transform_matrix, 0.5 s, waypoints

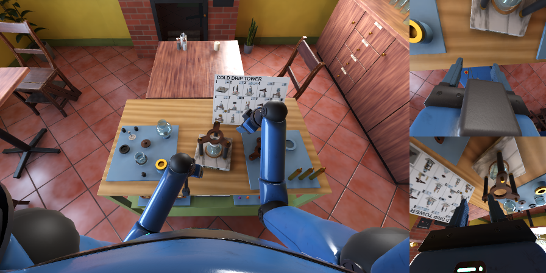R 569 -146 294, 41 25 -88, -76 62 -18, 45. L 397 68 152, 24 -9 -97, -16 -99 6, 67. Base. Head 3 57. Camera 100 -4 917, 54 3 -84, 5 -100 0
right matrix: -0.501 -0.765 0.406 0.569 -0.746 0.619 0.246 -0.146 -0.439 -0.180 -0.880 0.294; gripper: 0.045
left matrix: 0.958 -0.161 0.238 0.397 -0.142 -0.985 -0.095 0.068 0.249 0.057 -0.967 0.152; gripper: 0.067
base: 0.000 0.000 0.000
head: 0.051 0.996

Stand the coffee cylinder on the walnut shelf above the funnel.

right matrix: -0.501 -0.764 0.406 0.569 -0.748 0.618 0.241 -0.141 -0.435 -0.183 -0.882 0.294
left matrix: 0.958 -0.162 0.238 0.397 -0.141 -0.985 -0.100 0.072 0.250 0.062 -0.966 0.151; gripper: 0.068
base: 0.004 0.112 -0.102
head: 0.049 0.996
